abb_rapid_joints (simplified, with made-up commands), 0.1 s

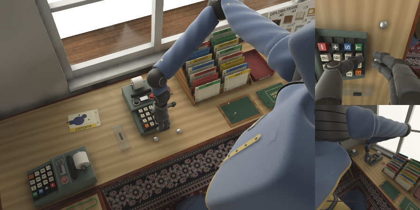R joints 76 35 -113 115 -66 -23 16, 555 -141 85, 0 0 -100, -87 49 0, 24, tips 0 -23 176, 15 23 178, -15 23 178. Torso joints 907. Base. Camera 177 454 1357, 30 -45 -84, -80 -60 3
MoveAbsJ [76.2,35.4,-112.5,115.2,-66.5,-23.3,16.4], v10, fine, tool0;
g_MoveTo 24.1;
Set_thumb [0.0,-23.3,175.9];
Set_index [15.2,23.1,178.2];
Set_middle [-15.2,23.4,178.2];
Set_torso [907.1];
Set_base [0.0,0.0,0.0];

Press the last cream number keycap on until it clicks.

MoveAbsJ [75.4,34.9,-113.5,113.6,-64.8,-23.5,15.1], v80, fine, tool0;
g_MoveTo 25.8;
Set_thumb [0.0,-24.7,177.3];
Set_index [15.2,23.6,178.2];
Set_middle [-15.2,23.3,178.3];
